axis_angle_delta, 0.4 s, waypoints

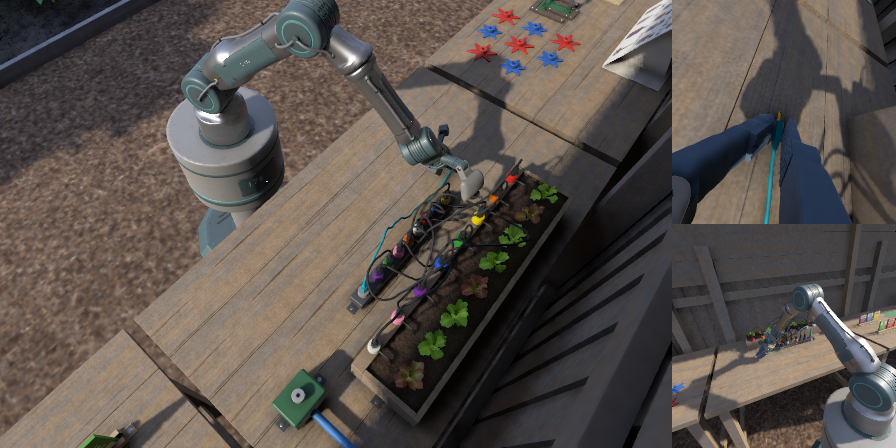R 615 397 19, 15 65 -74, 97 5 24, 13. Base. Camera 944 -373 987, -38 34 -86, 68 73 -1

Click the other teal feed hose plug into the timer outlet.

position: 0.2 -5.7 7.0; rotation: -0.74 -0.23 0.64 7.6; gripper: 0.9
base: 0.0 0.0 0.0
